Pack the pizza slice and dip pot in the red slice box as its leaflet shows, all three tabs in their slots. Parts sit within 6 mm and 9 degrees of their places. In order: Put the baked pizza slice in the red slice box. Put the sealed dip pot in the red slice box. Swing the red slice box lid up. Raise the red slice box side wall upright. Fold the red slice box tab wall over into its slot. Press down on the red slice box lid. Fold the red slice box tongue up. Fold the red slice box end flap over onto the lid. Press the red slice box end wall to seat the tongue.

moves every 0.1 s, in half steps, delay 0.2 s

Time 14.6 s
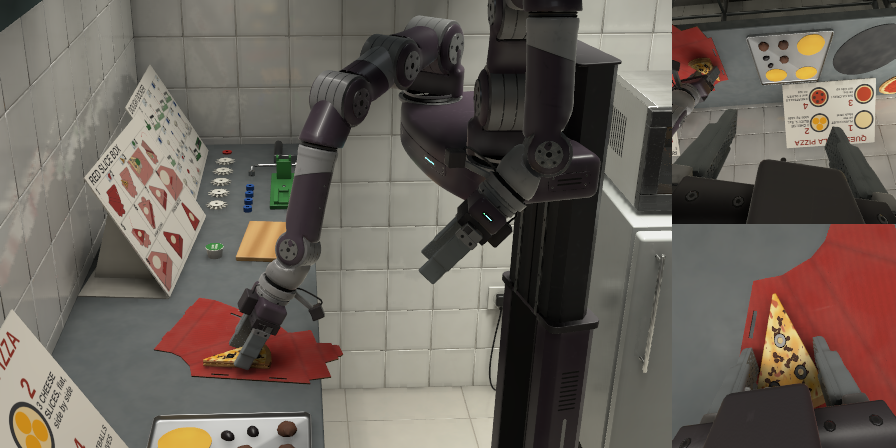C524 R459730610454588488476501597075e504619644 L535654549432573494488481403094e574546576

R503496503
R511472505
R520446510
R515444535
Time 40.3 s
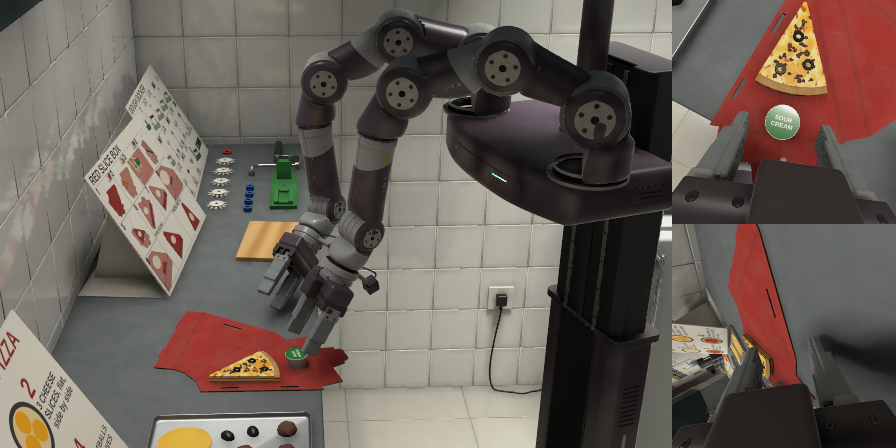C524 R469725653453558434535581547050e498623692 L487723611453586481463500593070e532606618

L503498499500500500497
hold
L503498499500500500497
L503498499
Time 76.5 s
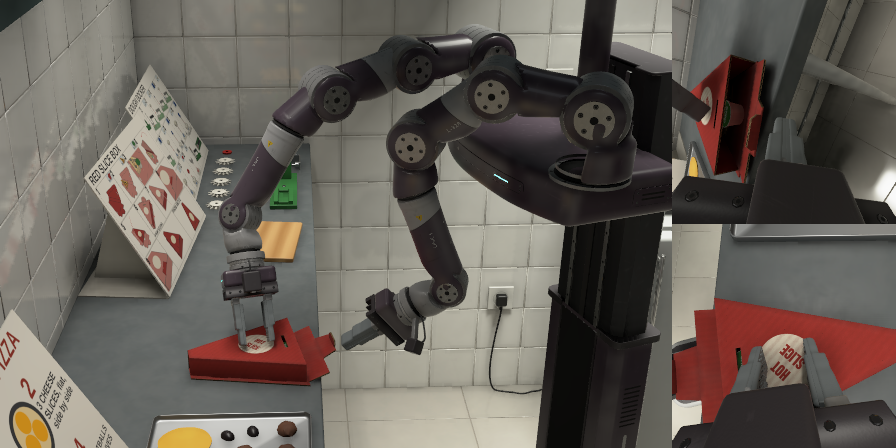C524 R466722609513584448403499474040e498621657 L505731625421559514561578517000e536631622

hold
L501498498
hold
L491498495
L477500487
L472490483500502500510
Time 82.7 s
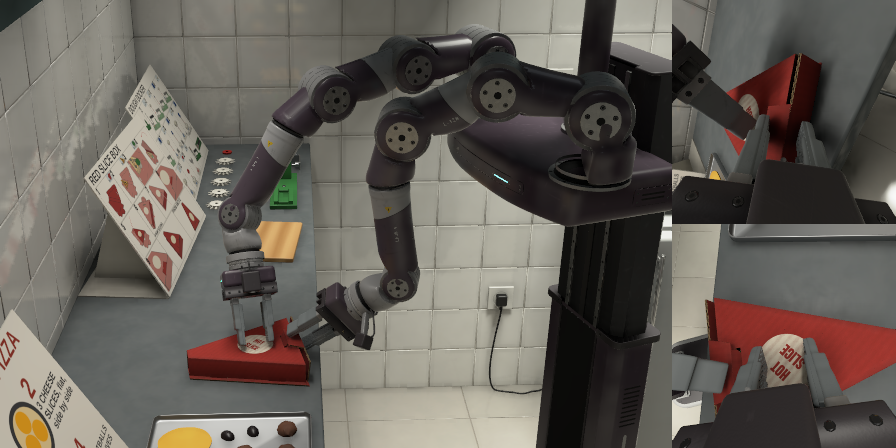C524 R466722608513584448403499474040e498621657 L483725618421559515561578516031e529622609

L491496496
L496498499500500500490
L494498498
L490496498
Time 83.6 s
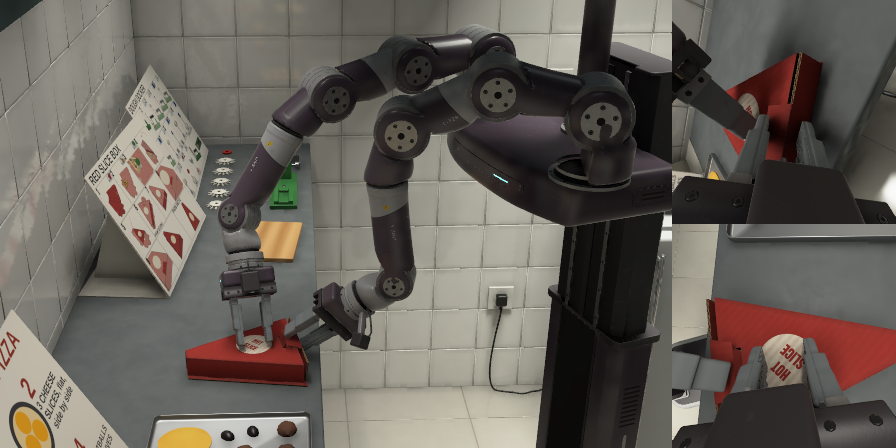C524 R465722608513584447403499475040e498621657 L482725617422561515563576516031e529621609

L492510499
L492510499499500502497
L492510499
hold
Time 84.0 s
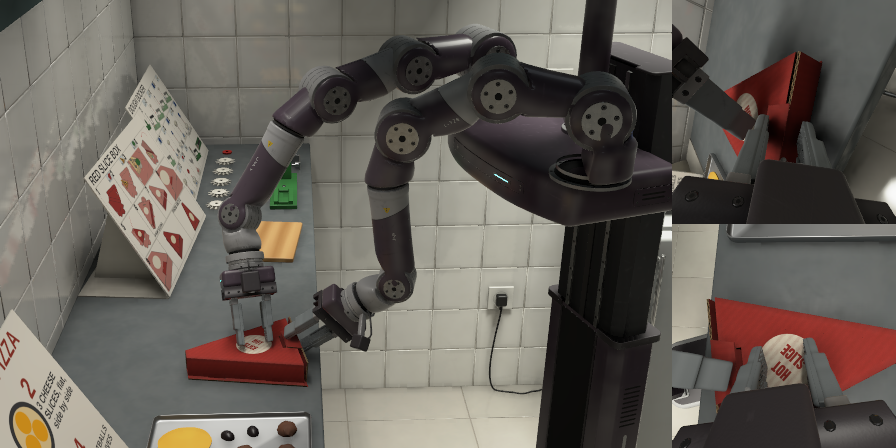C524 R465722608512584448403498475040e498621657 L482725617422560515562577516032e529622609

L494508500
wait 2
L497498501
L499490504501502498490
L499484504
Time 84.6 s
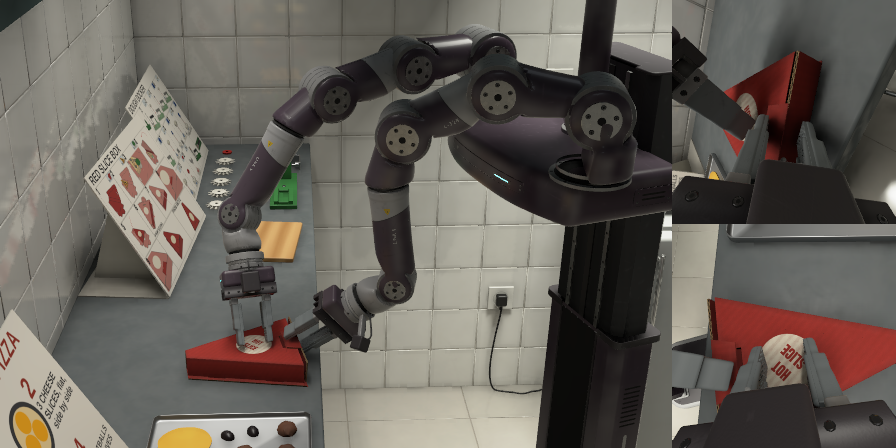C524 R465722608512584448403498475040e498621657 L482726617421560514561577516032e529623609

L497482501499500502490
L492486499499500504495
L489492500
L487496499
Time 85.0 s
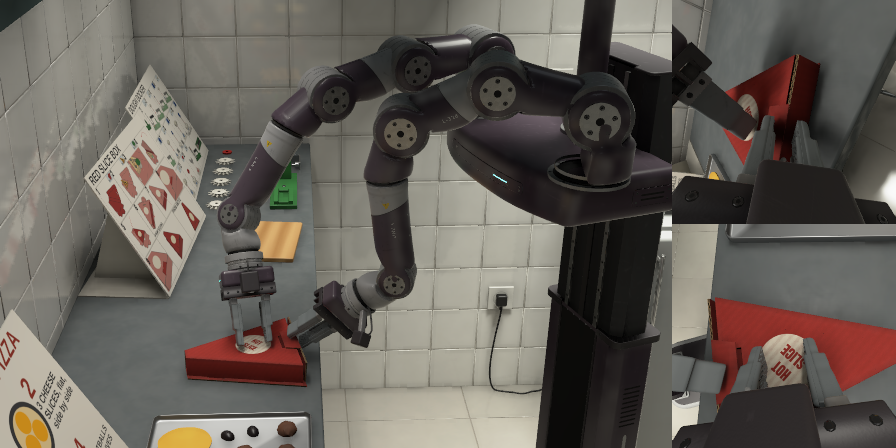C524 R465722608513584447403499475040e498621657 L482724618422561515563576516021e529620609

L485496499
hold
hold
hold
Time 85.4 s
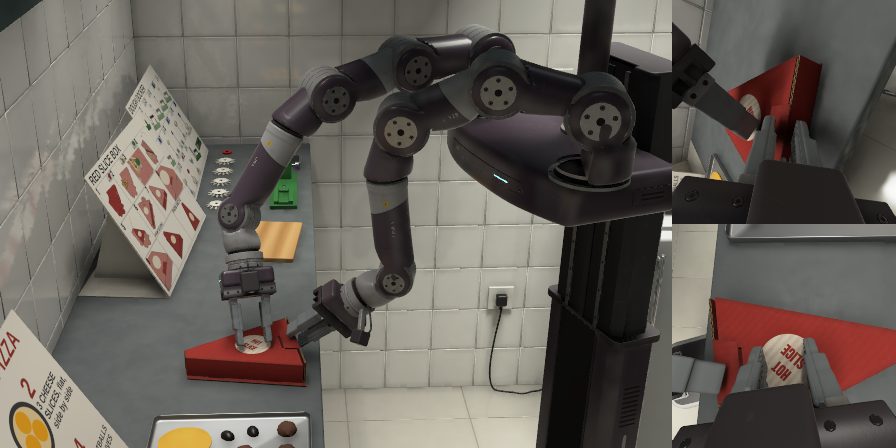C524 R465722608512584447403498475040e498621657 L482724618422561515563576515020e529619609

R512514502
hold
R514516503 L487496499
L485494499
L484494498
R516518504 L482494497500500504500
hold
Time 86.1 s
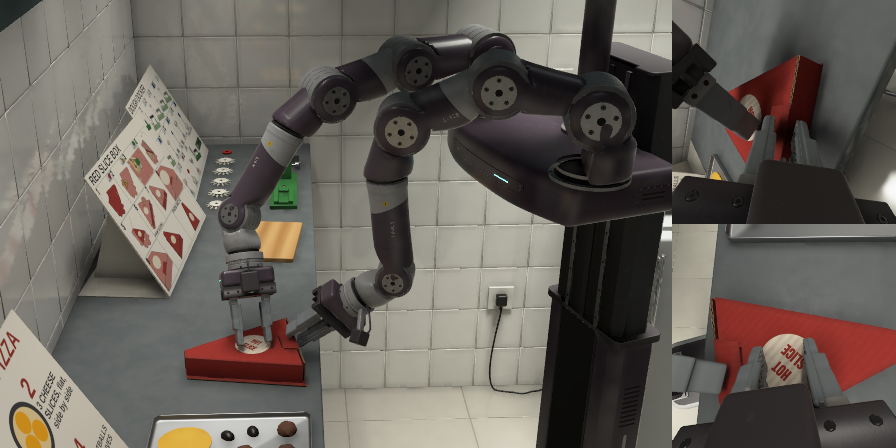C524 R465722608512584447403498475040e498621657 L482724618423562515563576515020e529619609

hold
R514516503 L487494499
R510514502 L493496502
R508510501 L499494502
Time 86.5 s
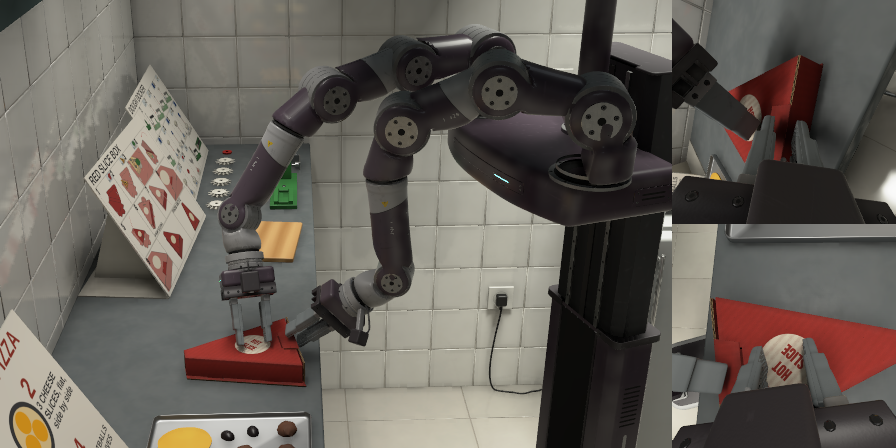C524 R465722608512584447403498475039e498621657 L482724617423562515564576515021e529619608

R506506502 L505490504
R506494502 L515486506
R505480508502500501507 L525482501499500502513
R506462528500500500500 L535468486
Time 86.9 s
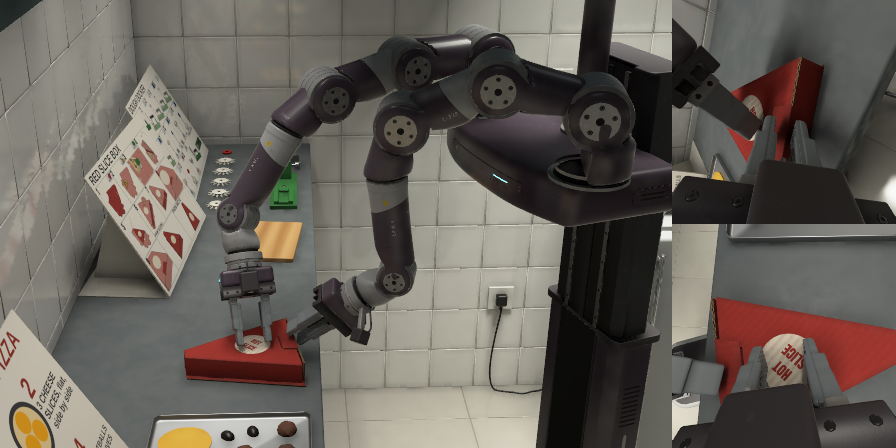C524 R465722608513584448403499474040e498621657 L482722618422560515562577516018e529619609

R511454549500500500507 L542456469500500500526
R513452561 L545452460
R513454563500498500507 L545452455502500501514
R511456562 L541452454
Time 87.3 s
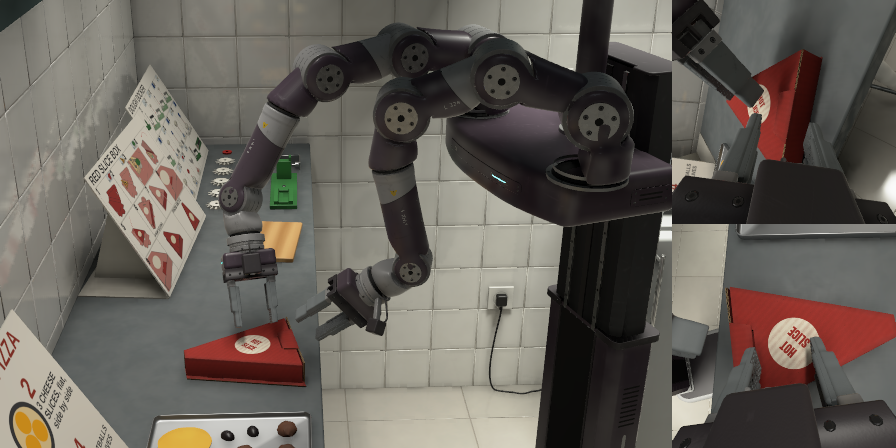C524 R466715616513584448403499475054e496612660 L490715614422561515562577515046e529613607

R510458559 L538456457
R507472537 L525472473
R506490513 L510490491
hold
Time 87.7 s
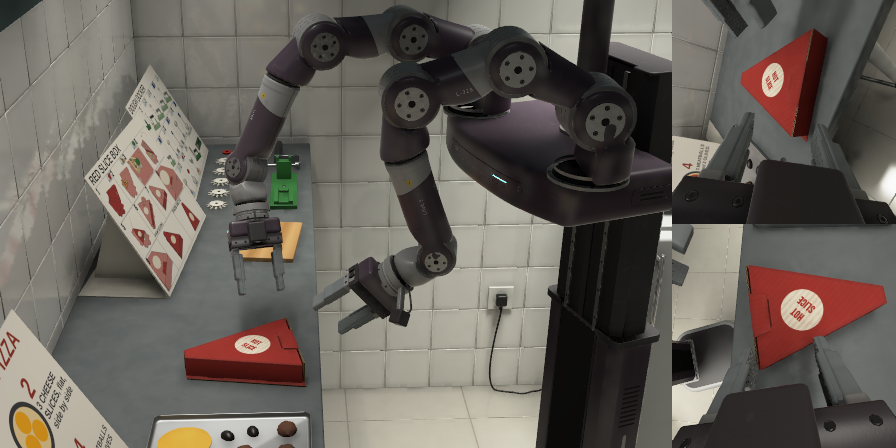C524 R468706629513584448403499474061e495600668 L498706605422560515562577516060e530604596

hold
hold
R504498500
L504498500
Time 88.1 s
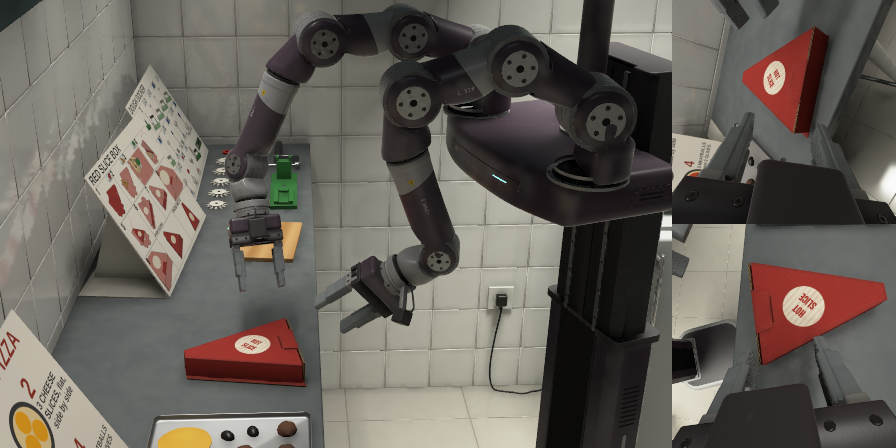C524 R468706629513585448403499474061e495599670 L498705604422560515562577516060e531603595

L506498500
L504500500e494504498
L503500499e494504498
Le499502497
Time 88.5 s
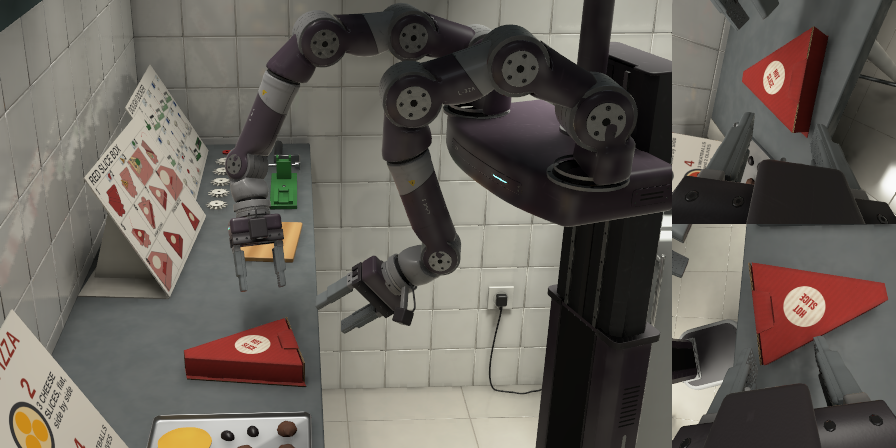C524 R468706629513585448403499474061e495598669 L499705604422560515562577516060e531603595

hold
hold
hold
hold
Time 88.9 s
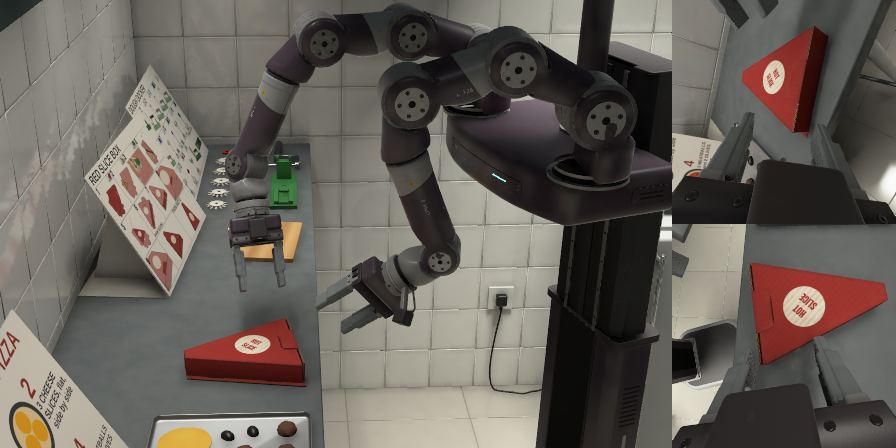C524 R468706629514585448403499474061e495598669 L499705604422560515562577516060e530603595

hold
hold
hold
hold
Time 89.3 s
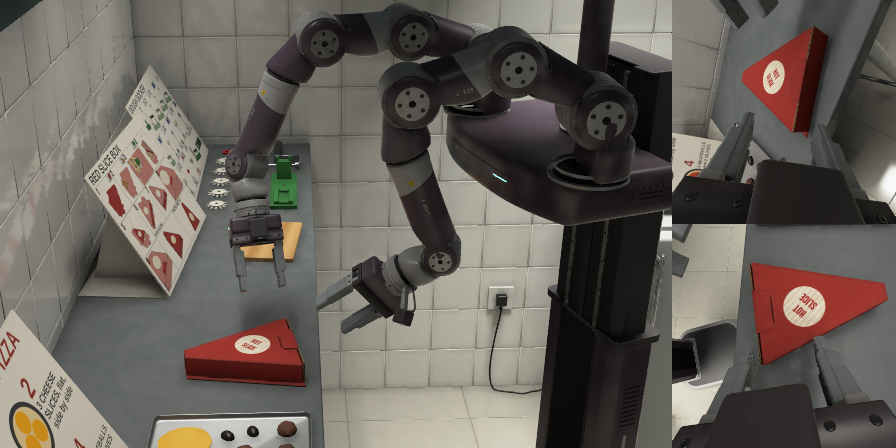C524 R468706629513585448403499474061e495598669 L499705604422560515562577516060e530603595

hold
hold
hold
hold
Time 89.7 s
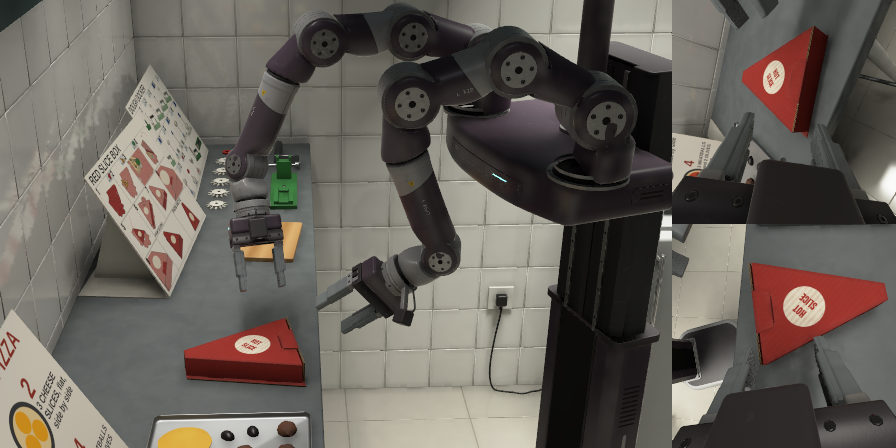C524 R468706629513585448403499474061e495598669 L499705604422560515562577516060e530603595

done
